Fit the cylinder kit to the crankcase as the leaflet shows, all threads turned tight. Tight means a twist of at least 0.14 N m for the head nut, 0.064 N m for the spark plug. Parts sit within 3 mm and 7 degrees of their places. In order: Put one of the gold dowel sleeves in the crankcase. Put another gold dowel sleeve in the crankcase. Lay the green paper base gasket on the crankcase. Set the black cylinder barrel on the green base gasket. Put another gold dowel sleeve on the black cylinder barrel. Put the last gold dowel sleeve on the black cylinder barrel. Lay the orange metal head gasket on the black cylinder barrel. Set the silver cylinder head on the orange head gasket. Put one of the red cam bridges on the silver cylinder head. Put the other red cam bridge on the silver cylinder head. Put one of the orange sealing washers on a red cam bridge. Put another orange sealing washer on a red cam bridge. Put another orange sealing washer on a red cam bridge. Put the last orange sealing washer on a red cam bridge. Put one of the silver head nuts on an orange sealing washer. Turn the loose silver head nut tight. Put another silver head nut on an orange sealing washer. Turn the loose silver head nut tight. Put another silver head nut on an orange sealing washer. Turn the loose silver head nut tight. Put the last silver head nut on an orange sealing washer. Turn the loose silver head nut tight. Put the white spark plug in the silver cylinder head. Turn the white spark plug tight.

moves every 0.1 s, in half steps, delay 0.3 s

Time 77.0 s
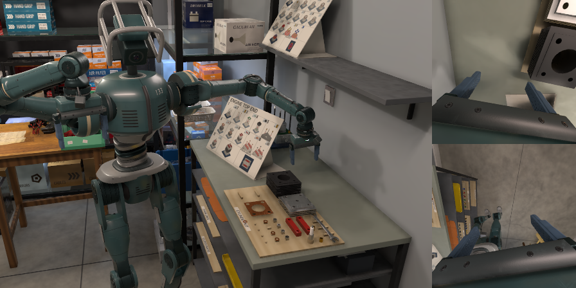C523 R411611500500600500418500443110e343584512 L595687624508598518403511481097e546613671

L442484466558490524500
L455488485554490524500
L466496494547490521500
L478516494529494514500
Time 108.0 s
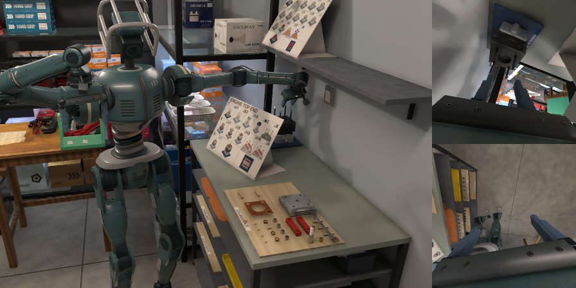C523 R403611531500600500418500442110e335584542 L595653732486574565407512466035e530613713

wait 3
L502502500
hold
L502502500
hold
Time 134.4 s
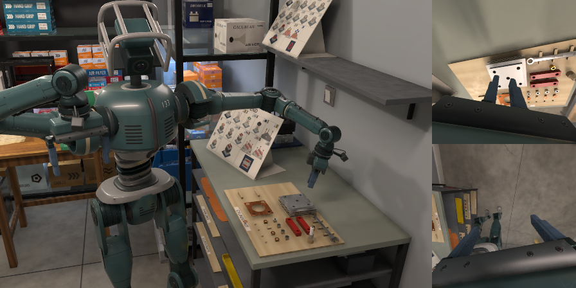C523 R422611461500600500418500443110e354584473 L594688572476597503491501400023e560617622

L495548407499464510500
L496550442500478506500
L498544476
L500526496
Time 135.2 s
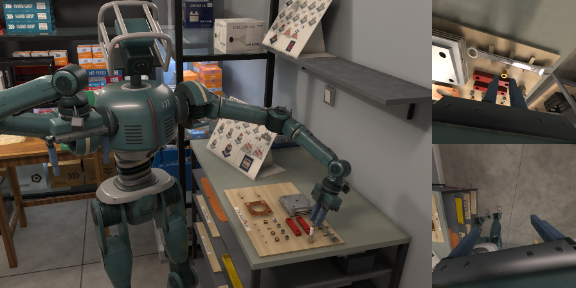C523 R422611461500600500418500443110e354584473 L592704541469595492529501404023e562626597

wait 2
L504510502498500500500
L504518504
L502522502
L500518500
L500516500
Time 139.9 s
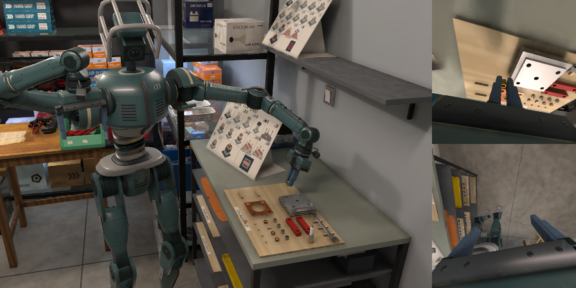C523 R407611515500600500418500443110e339584527 L578695595469595490529500404011e548622653

hold
hold
hold
hold
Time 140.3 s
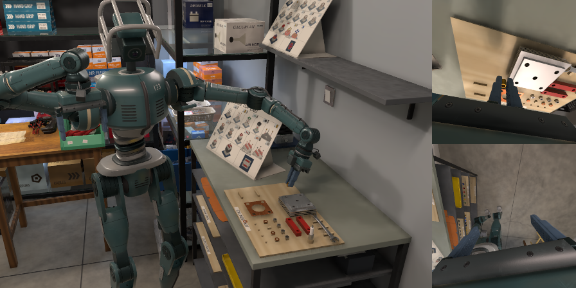C523 R407611514500600500418500443110e339584526 L578695594469595491529500404011e548622653

L506488523498512498500
L516476549498526496500
L526462580497538492500
L531452601497550492500
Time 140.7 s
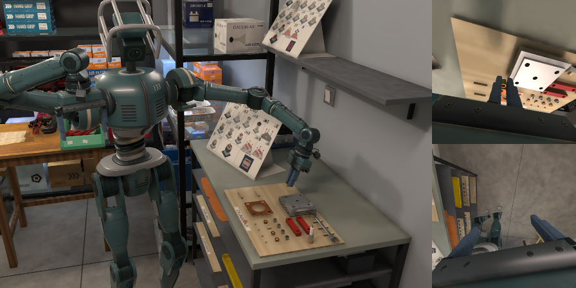C523 R407611514500600500418500443110e339584526 L578695595469595491528500404011e548621654

L534446613497558492500
L536446615496562494500
L537448617498564494500
L535450619498564494500
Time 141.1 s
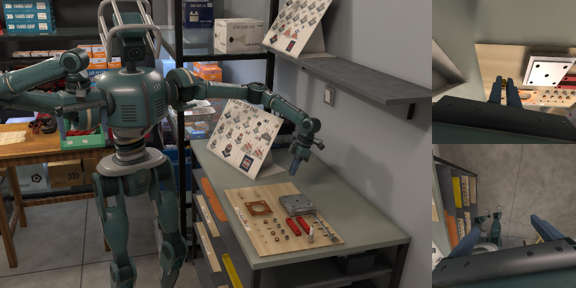C523 R407611514500600500418500443110e339584526 L584686613472596498496497400011e547617668

L533456623499566492500
L531460625499566492500
L529466624501566492500
L527470626503568492500
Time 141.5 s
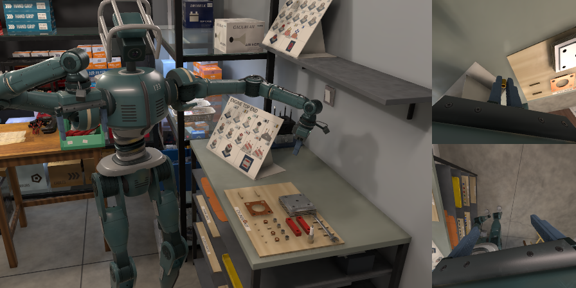C523 R407611514500600501418500443110e339584526 L591675639479597508451496413011e543614681

L525474628503568492500
L521476628503568492500
L519478628506568494500
Re500500500 L515480627510568495500e458508553
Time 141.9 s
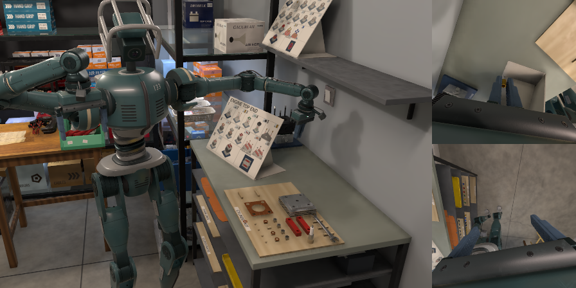C523 R407611514500600501418500443110e339584526 L597667666490598516415500447011e536613695

L513480629512568495500
L510482631512566495500
L506484631512560497500
L505484629512556499500
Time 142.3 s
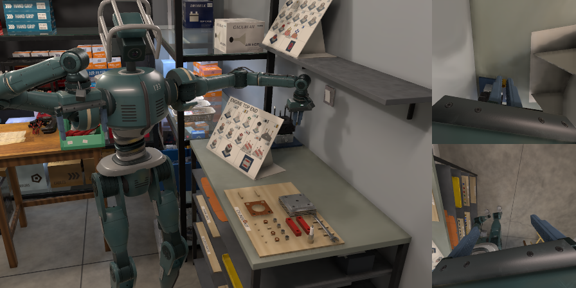C523 R407611514500600501418500443110e339584526 L600662694504597523400505494011e527614707

L503486625512548501500
L500488614512540503500
L498492586508530503500e488504505
L498496558506520502500
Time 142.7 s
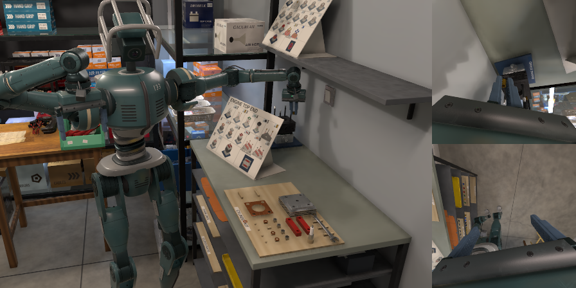C523 R407611514500600500418500443110e339584526 L601658722515595527407505537011e519613715

L500498528
hold
hold
hold
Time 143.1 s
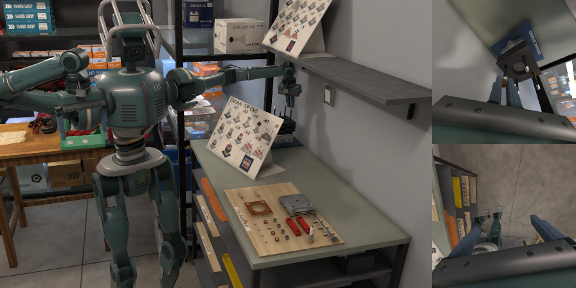C523 R407611514500600500418500443110e339584526 L601657739518594529416500555011e517613716

hold
hold
hold
hold
hold
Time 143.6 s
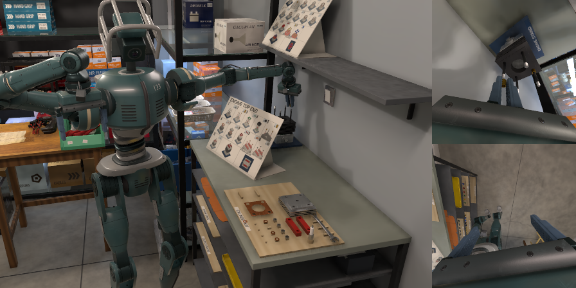C523 R407611514500600500418500443110e339584526 L601657739518594529416500555011e517613716

L502502502
L504504504
L506506506
L506508506
L506508506
L503508508
L504510506
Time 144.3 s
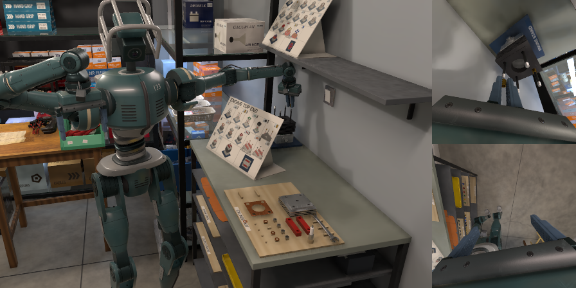C523 R407611514500600500418500443110e339584526 L602658740518594529416500555011e518613715

L502510504
L502508502
L500508500
L500508500
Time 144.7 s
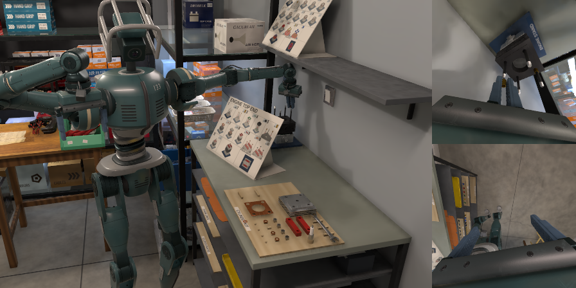C523 R407611514500600500418500443110e339584526 L603660741518594529416500555011e519614714

L500508500
L500506500
L500508500
L500510500
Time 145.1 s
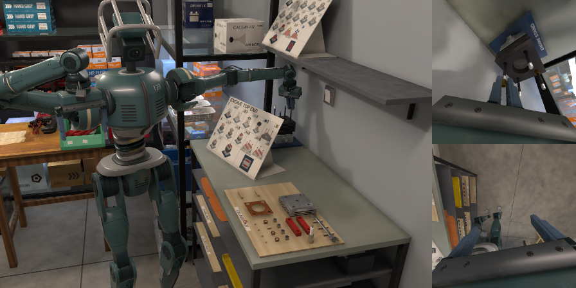C523 R407611514500600500418500443110e339584526 L603661741518594529416500555011e519614714

L500510500
L500510500
L500510502
L500510500
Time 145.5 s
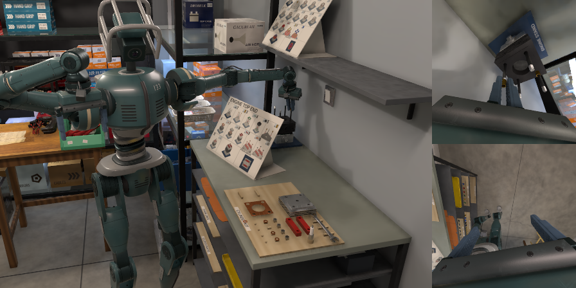C523 R407611514500600500418500443110e339584526 L603663741518594529416500555011e519614714

L500510500
L500502500
hold
hold
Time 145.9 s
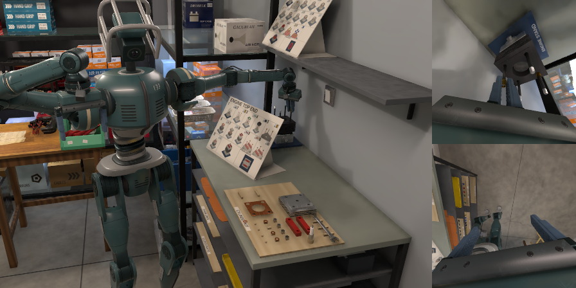C523 R407611514500600501418500443110e339584526 L603664741519594529416500555011e519615714

hold
hold
hold
L502500500
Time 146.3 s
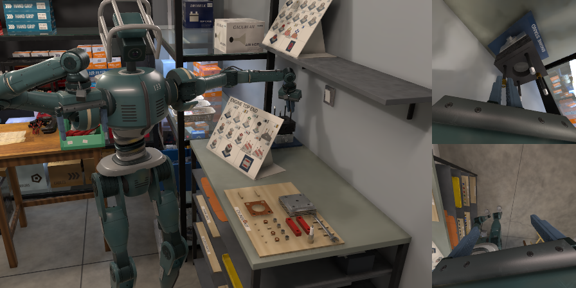C523 R407611514500600501418500443110e339584526 L603665741518594529416500555011e519615714

hold
L502502502
hold
hold
L500504502
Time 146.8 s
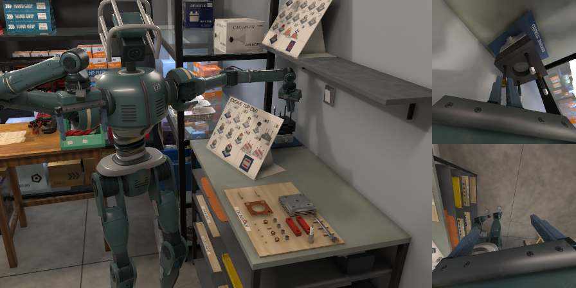C523 R407611514500600500418500443110e339584526 L603665741518594529416500555011e519615714

hold
L498502502
L498502500
hold
L500502500
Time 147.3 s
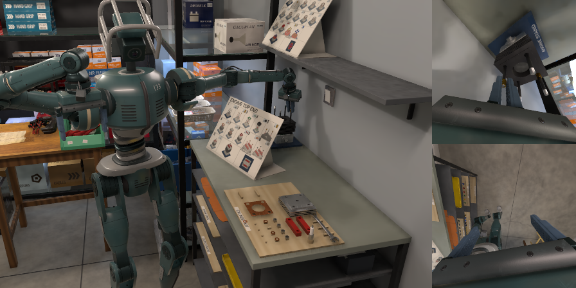C523 R407611514500600500418500443110e339584526 L603665741518594528416500555011e519615714

hold
L502500498
L502500500
hold
hold
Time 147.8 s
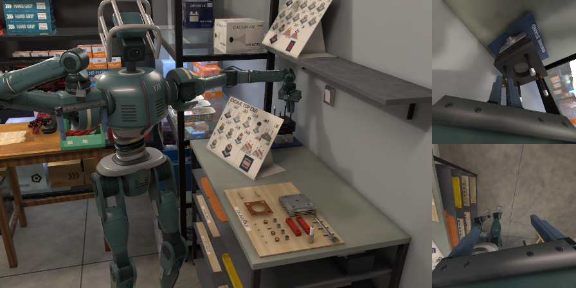C523 R407611514500600500418500443110e339584526 L603665741518594529416500555011e519615714

L502502500
L500502500
hold
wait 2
L500518500
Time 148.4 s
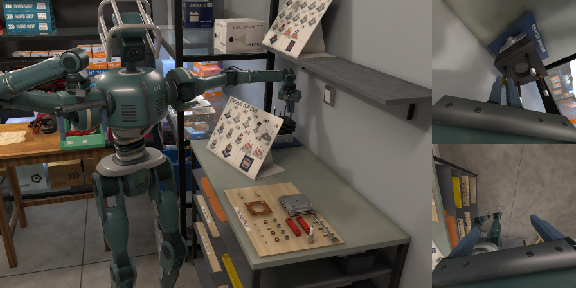C523 R407611514500600500418500443110e339584526 L603666741518594529416500555011e519615714

L500534502
L500538502
L500532502
L502524502
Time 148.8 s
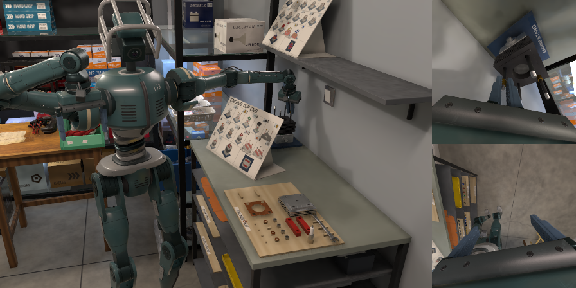C523 R407611514500600500418500443110e339584526 L603669741518594528416500555011e519615714

L502518502
L500516502
L500516502
L502510502
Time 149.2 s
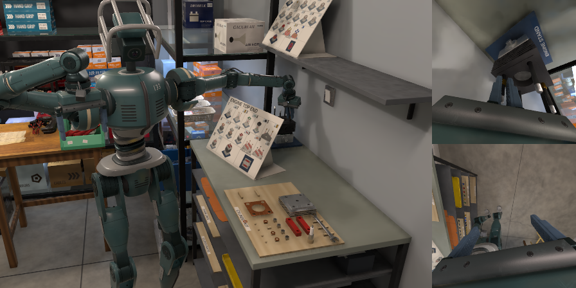C523 R407611514500600501418500443110e339584526 L603675741518594528416500555011e519616714

hold
hold
hold
hold
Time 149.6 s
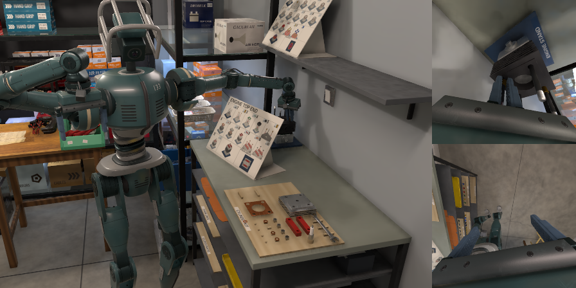C523 R407611514500600501418500443110e339584526 L603677741518594528416500555011e520617714

L500502500
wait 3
L500498500500500500509
hold
hold
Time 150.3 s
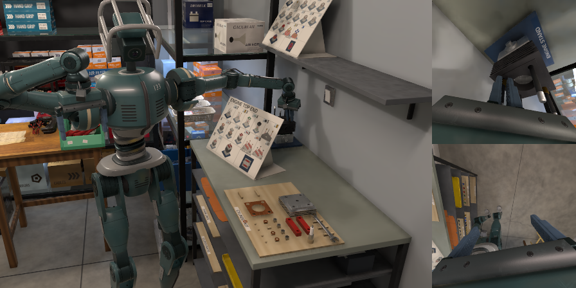C523 R407611514500600500418500443110e339584526 L603677741518594528416500555011e519617714

hold
hold
L500482500
L500458500
L500434500
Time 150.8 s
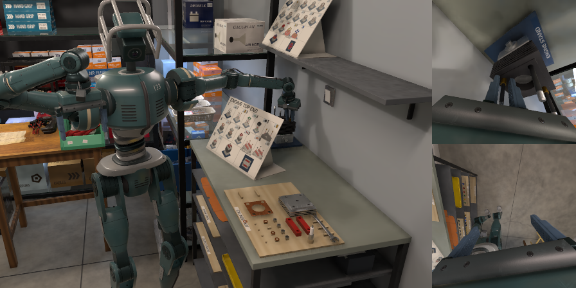C523 R407611514500600500418500443110e339584526 L602677741518594528416500555020e519617714

L500420496500500500540
L502428470506498500540
L505446436516496501540
L509470402520494501540
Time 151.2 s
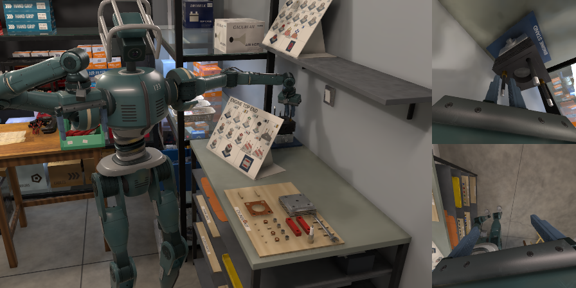C523 R407611514500600500418500443110e339584526 L603666741518594528416500555020e519614714

L511490382520492503540
L511508372510488501540
L514520371496484498539
L514528371488484495500
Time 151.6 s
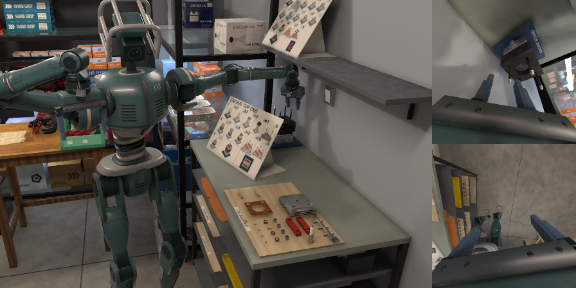C523 R407611514500600500418500443110e339584526 L604656726517590539414494551053e522611712

L512532370486484495500
L510532370486484497500
L506530370486484497500
L500528370486484497500
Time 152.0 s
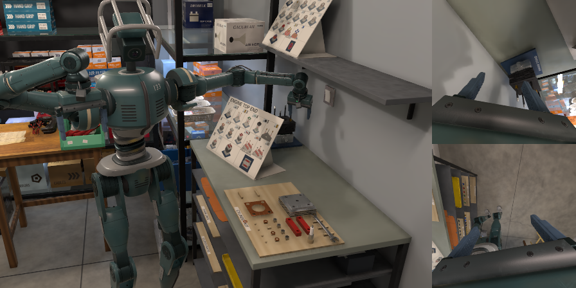C523 R407611514500600500418500443110e339584526 L607661698515591539409497542089e531612702

L496528369484484497500
L487528371484482499500
L477528372486482499500
L463530375486482499500e521502455
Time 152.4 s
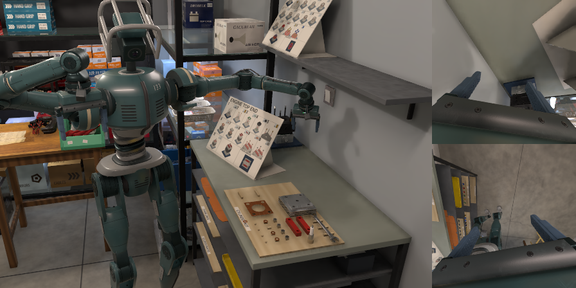C523 R407611514500600500418500443110e339584526 L608667670513594531405503531096e539613691

L451532380486482499500e515502463
L436532389486484501500e510504473
L423534396486484503500e508506477
L417534402488482503500
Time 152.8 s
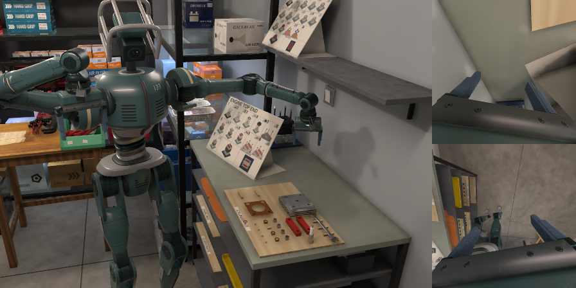C523 R407611514500600500418500443110e339584526 L602674642511597522402507517096e544615680

L415536403488482501500
L415536403488484501500
L415534403490484503500
L415534403492482505500
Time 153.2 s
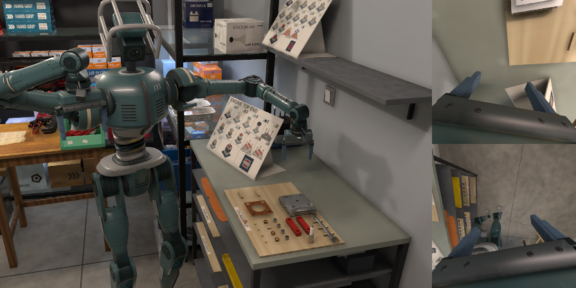C523 R407611514500600500418500443110e339584526 L586682620507599514400507504096e545616675

L415534403492482505500e509514438
L415536405492482503500
L417534404492482503500
L422540410492484503500
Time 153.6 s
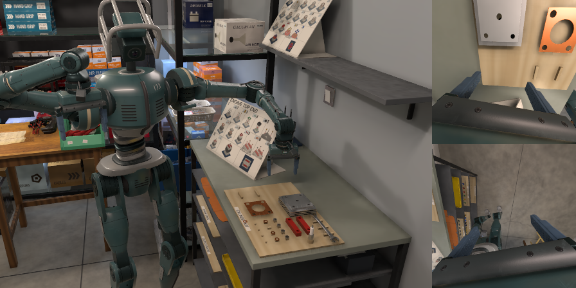C523 R407611514500600500418500443110e339584526 L568689599504600508401505491096e547620663

L434546419494484504500
L454550444496490502500
L478548472
L494534494
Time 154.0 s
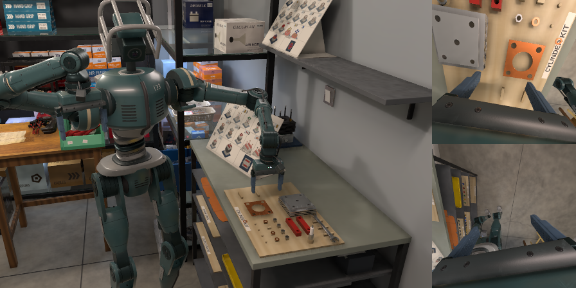C523 R407611514500600500418500443110e339584526 L550698579501600502402502478096e547626648

hold
hold
hold
L500500500
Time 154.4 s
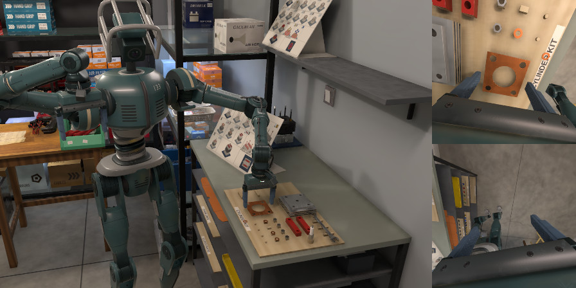C523 R407611514500600500418500443110e339584526 L546706573501600501403501475096e546630643

L500500500
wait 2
L500506496498498502500
L502512494498496502500e500496498
L502514496e498500494
L500512498e498504498
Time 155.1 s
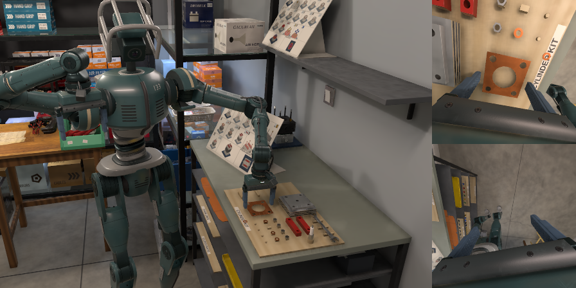C523 R407611514500600500418500443110e339584526 L546707573500600500403500475096e546630644

hold
hold
L500500500500500500489
hold
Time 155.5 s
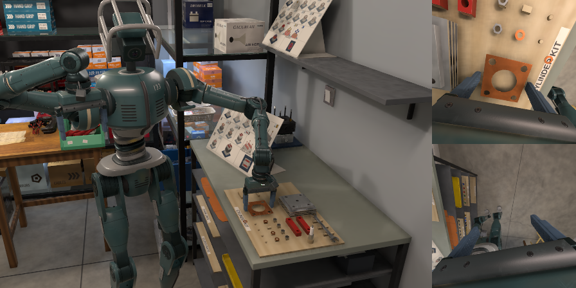C523 R407611514500600500418500443110e339584526 L546709572500600500404500474096e545630643

L500500500
hold
L500498500
L500484500
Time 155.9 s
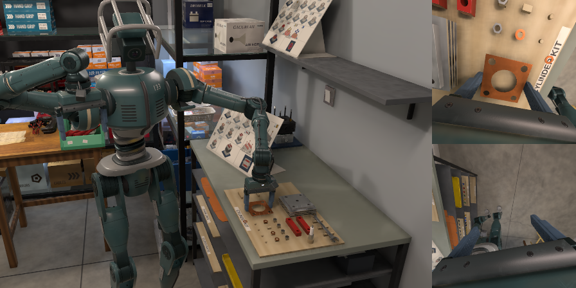C523 R407611514500600500418500443110e339584526 L546709572500600500404500474088e545630643

L500468500
L500464498
L500470500
L500482500
L500492500
